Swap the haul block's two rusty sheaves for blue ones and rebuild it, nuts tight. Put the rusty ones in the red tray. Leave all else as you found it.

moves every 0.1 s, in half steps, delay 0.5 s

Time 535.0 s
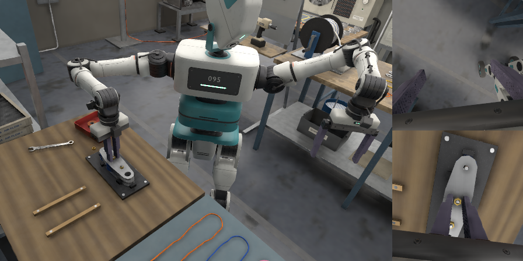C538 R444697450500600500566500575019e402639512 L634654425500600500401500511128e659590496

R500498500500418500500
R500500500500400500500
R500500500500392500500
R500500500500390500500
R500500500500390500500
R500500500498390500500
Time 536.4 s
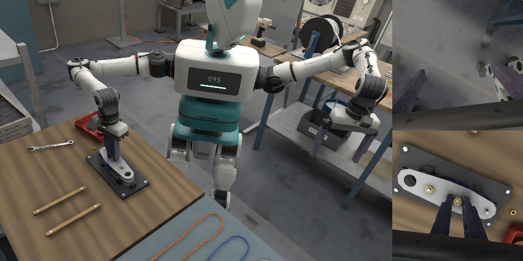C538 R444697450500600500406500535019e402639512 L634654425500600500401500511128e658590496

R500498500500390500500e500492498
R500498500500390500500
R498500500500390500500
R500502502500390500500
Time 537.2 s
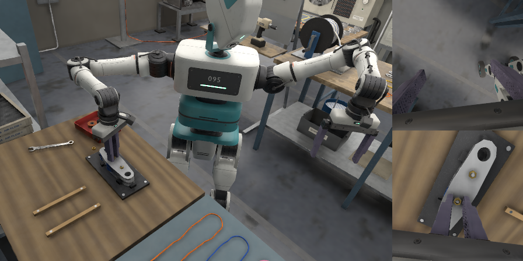C538 R445696450500600500475500403019e402638512 L634654425500600500401500511128e659590496

R500500500500390500500
R500500500500398500481e500496500
R500500500500440500500
R500500500500488500500
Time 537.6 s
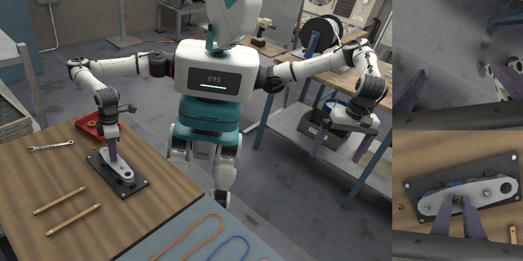C538 R444697450500600500563500422019e402639512 L634654425500600500401500511128e658590496

R500500500500524500500
R500500500500548500500
R500500500500576500500
R500500500500598500500
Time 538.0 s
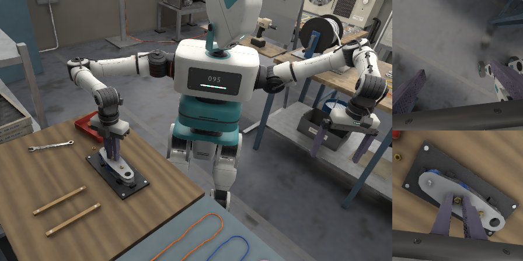C538 R444696450500600500597500477019e402638512 L634654425500600500401500511128e659590496

R500500500500608500500
R500500500500610500500
R500500500500610500500e500496498
R500500500500610498500
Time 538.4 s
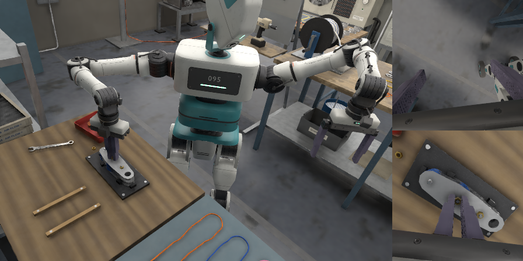C538 R444697450500600500584500446012e402639512 L634654425500600500401500511128e659590496

R500500500500610498500
R500500500500610500500
R500500500500610500500
R500500500500610500500
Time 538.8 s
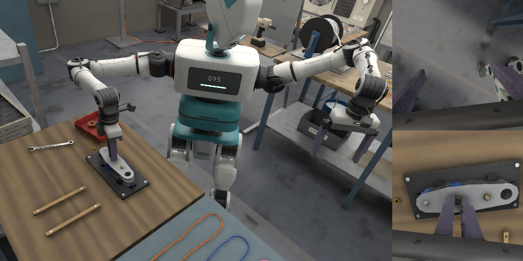C538 R444697450500600500528500404012e402639512 L634654425500600500401500511128e659590496

R500500500500610500500e500496498
R500500500500610500500
R500500500500610498500
R500500500500608498500
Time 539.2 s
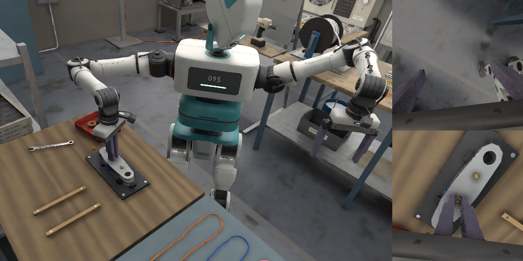C538 R444697450500600500448500415012e402639512 L634654425500600500401500511128e659590496

R500500500500610500500
R500500500500610500500
R500500500500610500500
R500500500500610500500e500494498
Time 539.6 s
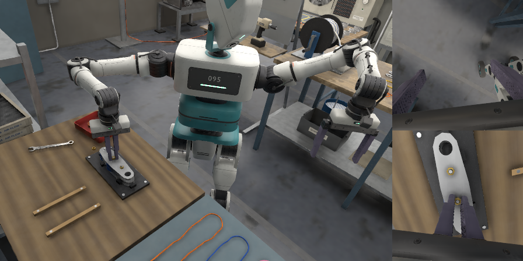C538 R444697450500600500402500482012e402639512 L634654425500600500401500511128e659590496

R500500500500610500500
R500500500500610500500
R500500500500610500500
R500500500500610500500
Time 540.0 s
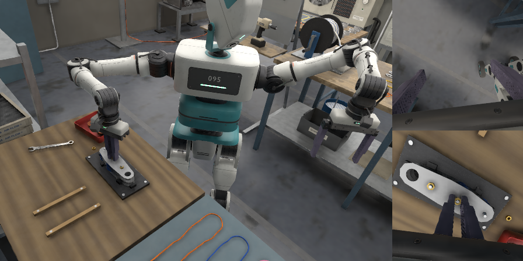C538 R444697450500600500420500560012e402639512 L634654425500600500401500511128e659590496

R500500500500610500500
R500500500500602500510
R500500500500564500507
hold
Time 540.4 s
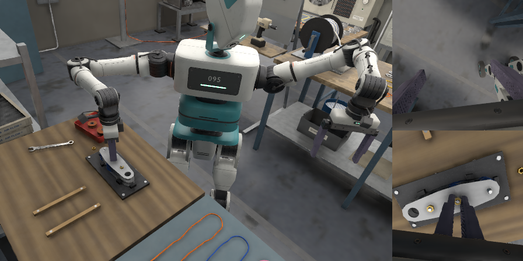C538 R444697450500600500491500600012e402639512 L634654425500600500401500511128e659590496

hold
hold
hold
hold
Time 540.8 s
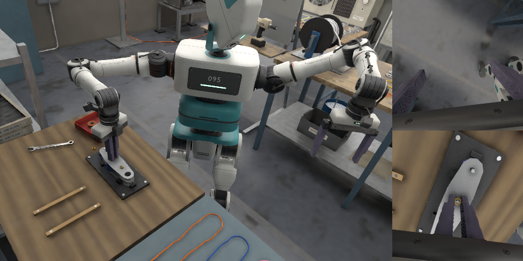C538 R444697450500600500565500576012e402639512 L634654425500600500401500511128e659590496

hold
hold
hold
R500500500500476500500
R500500500500446500500
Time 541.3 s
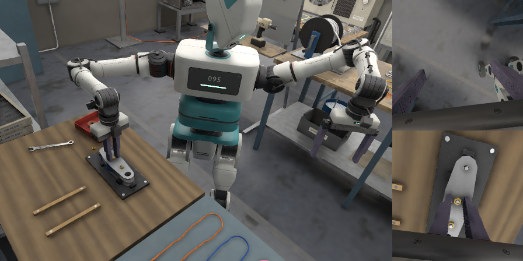C538 R444697450500600500565500576019e402639512 L634654425500600500401500511128e659590496

R500500500500418500500e500494500
R500500500500400500500
R500500500500392500500
R500500500500390500500
R500500500500390500500
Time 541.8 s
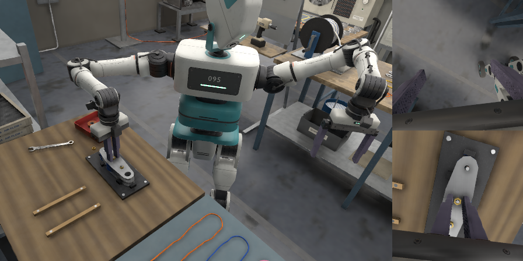C538 R444697450500600500555500584019e402639512 L634654425500600500401500511128e659590496

R500500500500390500500
R500500500500390500500
R500500500500390500500
R500500500500390500500e497494503
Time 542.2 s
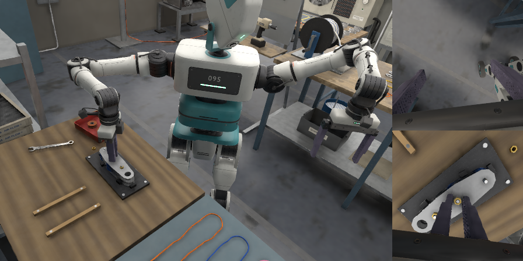C538 R444697450500600500473500596019e402639512 L634654425500600500401500511128e659590496

R500500500500390500500
R500500500500390500500
R500500500500390500500
R500500500500390500500
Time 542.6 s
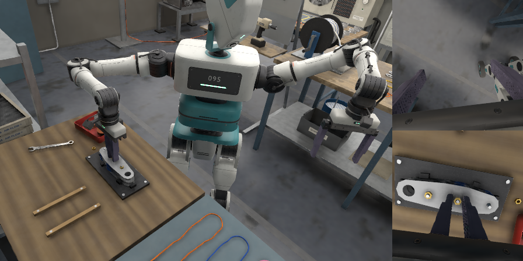C538 R444697450500600500410500544019e402639512 L634654425500600500401500511128e659590496

R500500500500390500500
R500500500500390500500
R500500500500392500500
R500500500500392500500e500496500
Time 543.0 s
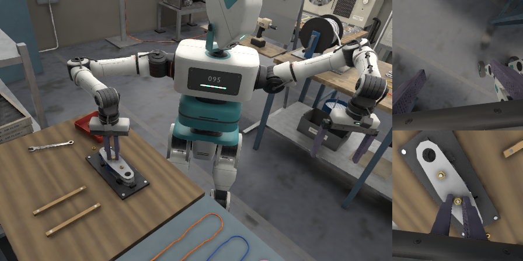C538 R444697450500600500404500473019e402639512 L634654425500600500401500511128e658590496

R500500500500390500500
R500500500500390500500
R500500500500390500500
R500500500500390500500
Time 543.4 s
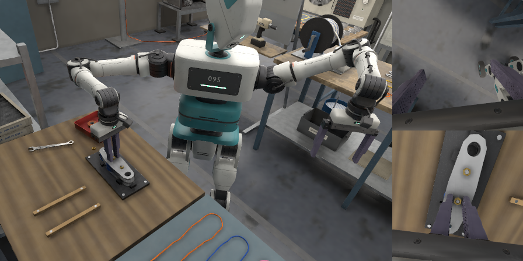C538 R444697450500600500464500407019e402639512 L634654425500600500401500511128e658590496

R500500500500390500500
R500500500500390500500e500494498
R500500500500398500481
R498500500500440502500
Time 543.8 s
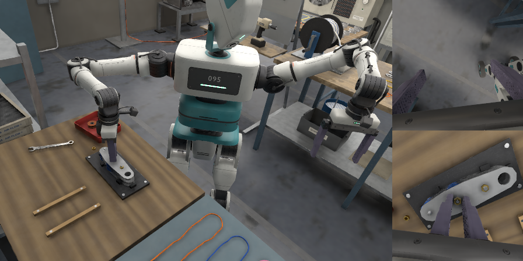C538 R444697450500600500535500407019e402639512 L634654425500600500401500511128e659590496

R500500500500488500500
R500500500500524500500
R500500500500548500500
R500500500500576500500
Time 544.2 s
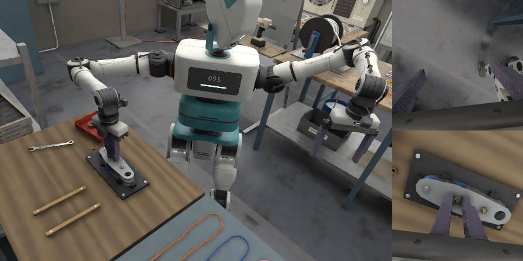C538 R445697450500600500596500471019e402638512 L634654425500600500401500511128e659590496

R500500500500598500500
R500500500500608500500
R500500500500610500500
R500500500500610500500
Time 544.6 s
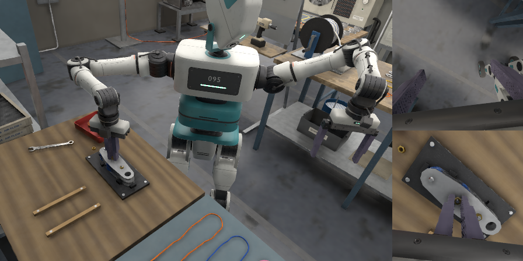C538 R444697450500600500594500466012e402638512 L634654425500600500401500511128e659590496

R500500500500610500500e497492503
R500500500498610500500
R500500500498610500500
R500500500500610500500
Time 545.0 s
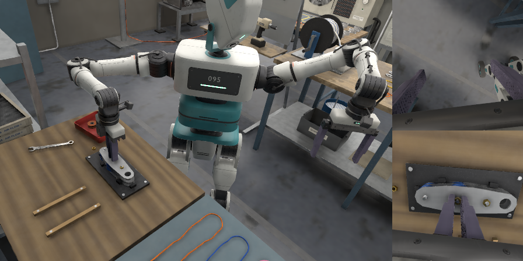C538 R444697450500600500538500407012e402639511 L634654425500600500401500511128e659590496

R500500500500610500500
R500500500500610500500
R500500500500608500500
R500500500500608500500
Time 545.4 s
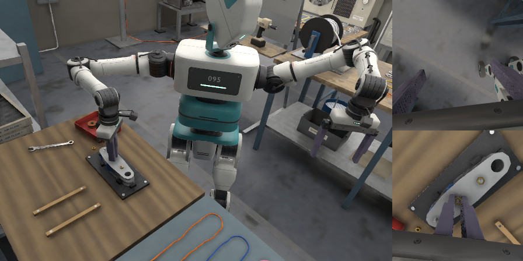C538 R444697450500600500457500410012e402638512 L634654425500600500401500511128e659590496

R500500500498610500500
R500500500498610500500
R500500500500610500500e497494503
R500500500500610498500
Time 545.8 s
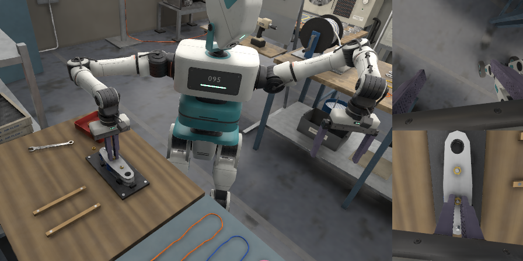C538 R444697450500600500408500462012e402639511 L634654425500600500401500511128e659590496

R500500500500610498500
R500500500500610500500
R500500500500610500500
R500500500500610500500
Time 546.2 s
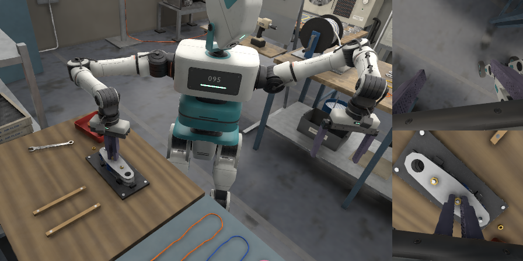C538 R444697450500600500409500542012e402639512 L634654425500600500401500511128e659590496

R500500500500610500500
R500500500500610500500
R500500500500602500510
R500500500500564498507
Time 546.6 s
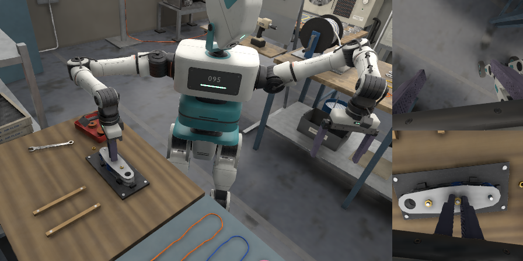C538 R444697450500600500480500598012e402639512 L634654425500600500401500511128e659590496

hold
R500500500500504500500
hold
hold
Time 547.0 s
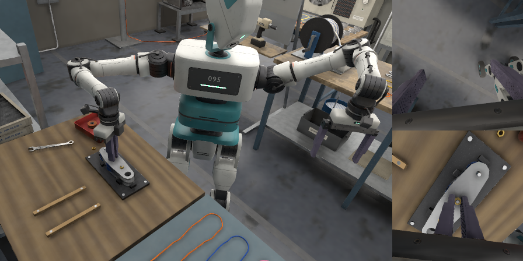C538 R444697450500600500550500586012e402639512 L634654425500600500401500511128e659590496

hold
hold
R500500500500474500500e500490498
R500500500500444500500
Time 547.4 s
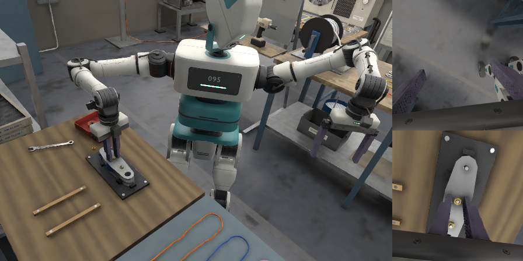C538 R444697450500600500566500575020e402639512 L634654425500600500401500511128e659590496

R500500500500418500500
R500500500500400500500
R500500500500392500500
R500500500500390502500
R500500500500390502500
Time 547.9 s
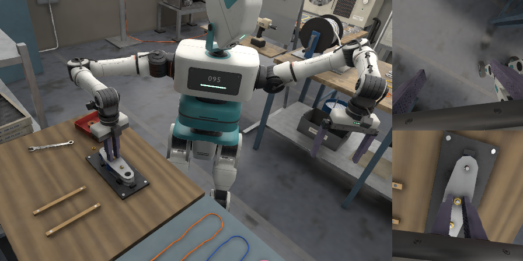C538 R444697450500600500549500587019e402638512 L634654425500600500401500511128e659590496

R500500500500390500500
R500500500500390500500
R500500500500390500500
R500500500500390500500
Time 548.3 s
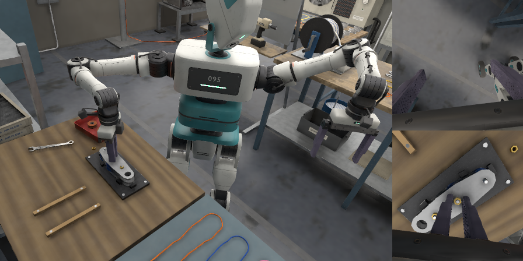C538 R444697450500600500483500599019e402639512 L634654425500600500401500511128e659590496

R500500500500392500500e500496500
R500500500500392500500
R500500500500390500500
R500500500500390500500
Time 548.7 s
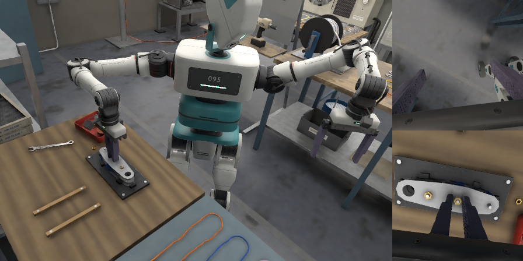C538 R444697450500600500415500553019e402639512 L634654425500600500401500511128e659590496

R500500500500390500500
R500500500500390500500
R500500500500390500500e497494503
R500500500500390500500
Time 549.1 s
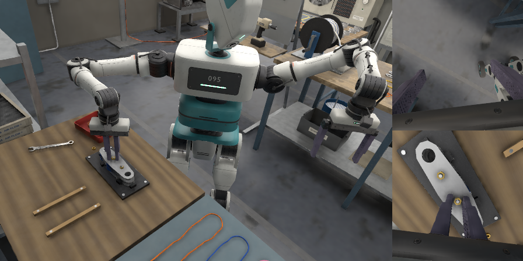C538 R444697450500600500407500464019e402639512 L634654425500600500401500511128e659590496

R500498500500390500500
R500500500500390500500
R500502500500390500500
R500500500500390500500
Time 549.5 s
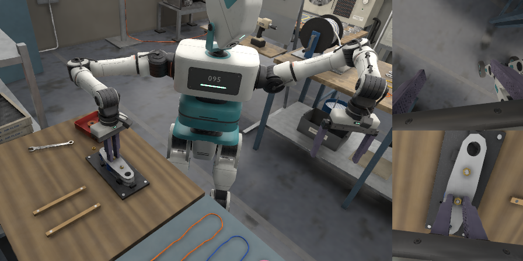C538 R445697450500600500464500407019e402639512 L634654425500600500401500511128e659590496

R500500500500390502500
R500500500500390502500
R500500500500398500481e500494500
R500500500500440500500
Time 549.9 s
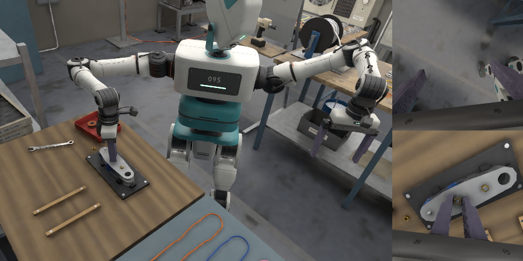C538 R445697450500600500536500407019e402639512 L634654425500600500401500511128e658590496

R498500500500488500500
R500500500500524500500
R500500500500548500500
R500500500500576500500
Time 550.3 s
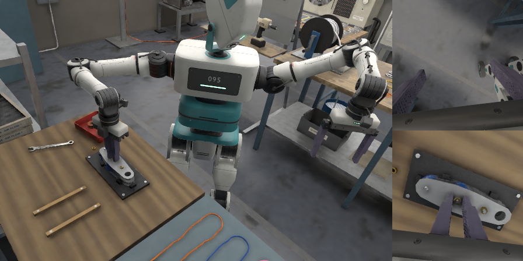C538 R445697450500600500596500471019e402639512 L634654425500600500401500511128e658590496

R500500500500598500500
R500500500500608500500
R500500500500610500500
R500500500500610498500
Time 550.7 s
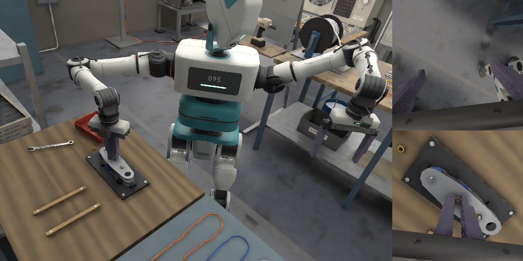C538 R444697450500600500592500461012e402638512 L634654425500600500401500511128e659590496

R500500500500610498500
R500500500500610500500e497494503
R500500500500610500500
R500500500500610500500
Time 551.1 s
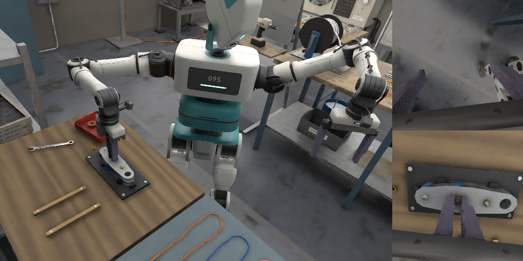C538 R444697450500600500538500407012e402639512 L634654425500600500401500511128e659590496

R500500500500610500500
R500500500500610500500
R500500500500610500500
R500500500500610500500
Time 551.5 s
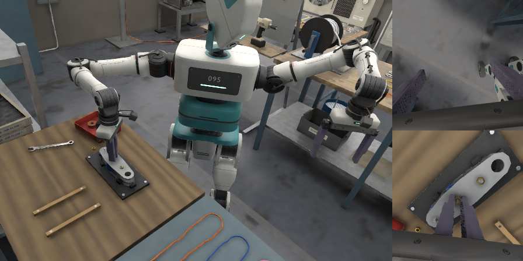C538 R444697450500600500467500406012e402638512 L634654425500600500401500511128e659590496

R500500500500610500500
R500500500500610500500e497492503
R500500500500610500500
R500500500500610500500
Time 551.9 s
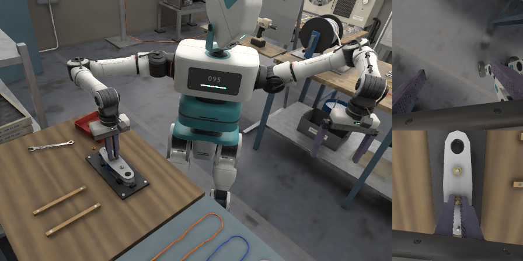C538 R444697450500600500408500462012e402639512 L634654425500600500401500511128e659590496

R500500500500610500500
R500500500500610500500
R500500500498610500500
R500500500498610500500
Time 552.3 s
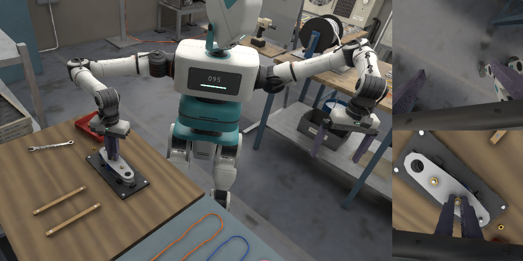C538 R444697450500600500410500543012e402638512 L634654425500600500401500511128e659590496

R500500500500610500500
R500500500500608500500
R500500500500602500510
R500500500500564498507
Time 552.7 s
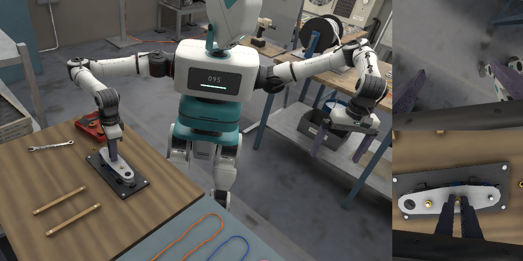C538 R444697450500600500481500598012e402639512 L634654425500600500401500511128e658590496

R500500500500522500500
hold
hold
hold
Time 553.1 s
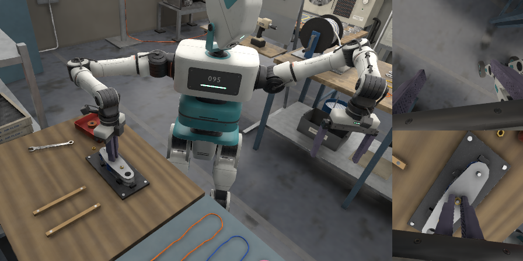C538 R444697450500600500550500587012e402639512 L634654425500600500401500511128e658590496

hold
hold
R500500500500498498500
R500500500500488498500
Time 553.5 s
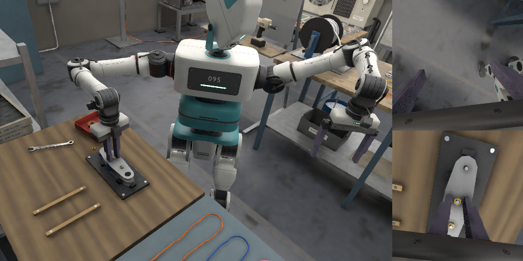C538 R444697450500600500566500575019e402639512 L634654425500600500401500511128e659590496

R500500500500452500500
R500500500500412502500e500494498
R500500500500394500500
R500500500500390500500
R500502502500390500500
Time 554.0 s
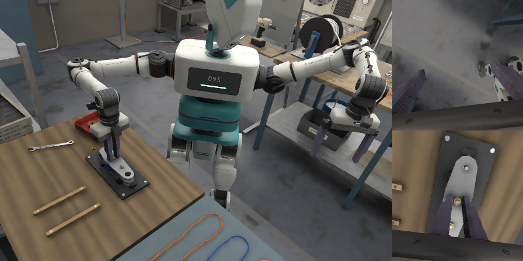C538 R444697450500600500562500578019e402639512 L634654425500600500401500511128e659590496

R500500500500390500500
R500500500500390500500
R500500500498390500500
R500500500498390500500
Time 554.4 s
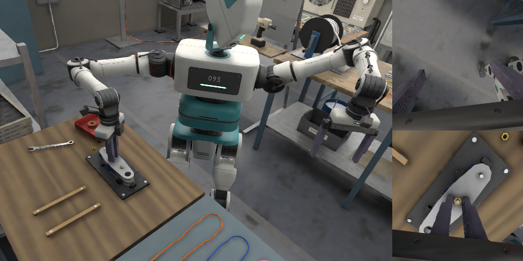C538 R444697450500600500504500600019e402639512 L634654425500600500401500511128e659590496

R500500500500390500500e500496498
R500500500500390500500
R500500500500390500500
R500500500500390502500
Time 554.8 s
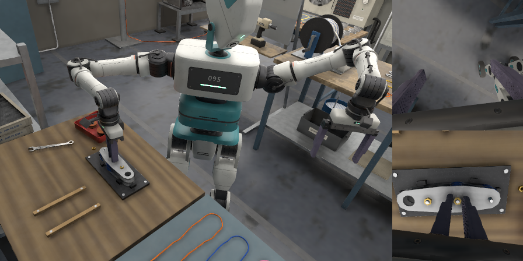C538 R444697450500600500422500562019e402639512 L634654425500600500401500511128e659590496

R500500500500390500500
R500500500500390500500
R500500500500390500500e497494503
R500500500500390500500
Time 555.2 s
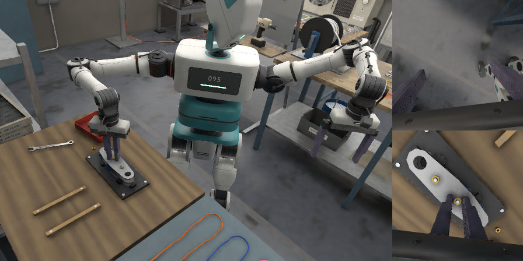C538 R444697450500600500400500494019e402639512 L634654425500600500401500511128e659590496

R500498500500390500500
R500500500500390500500
R500500500500398500500
R500500500500438500500
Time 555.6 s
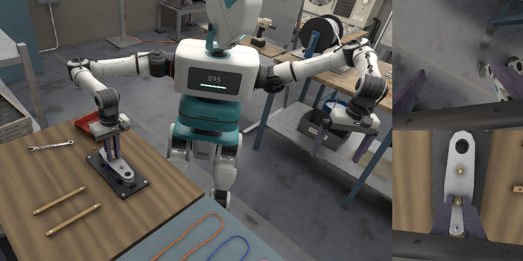C538 R444697450500600500446500416019e402639512 L634654425500600500401500511128e659590496

R500500500500478500500
hold
R500500500500500500481
hold
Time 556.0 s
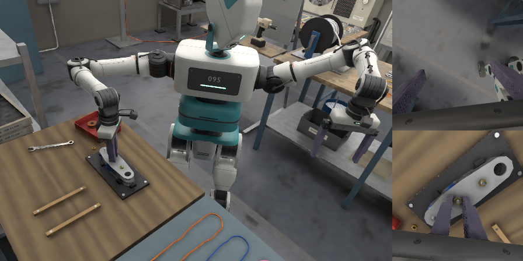C538 R444697450500600500515500401019e402639512 L634654425500600500401500511128e658590496

hold
hold
hold
hold
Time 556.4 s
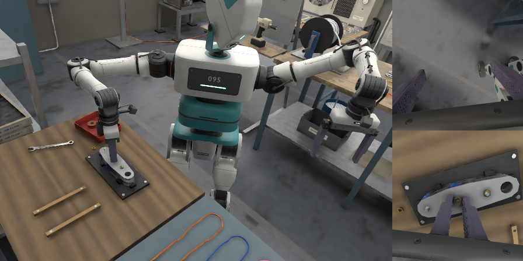C538 R444697450500600500533500406019e402639512 L634654425500600500401500511128e658590496

R500500500500502500500
R500500500500510500500
R500500500500526500500
R500500500500560500500
R500500500500592500500
R500500500500606500500
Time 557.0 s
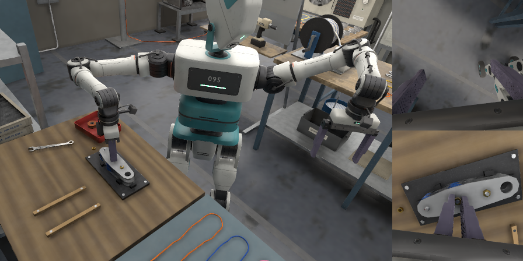C538 R445697450500600500533500406012e402639512 L634654425500600500401500511128e658590496

R500500500500610500500e500492498
R500500500500610500500
R500500500500610500500
R500500500500610500500
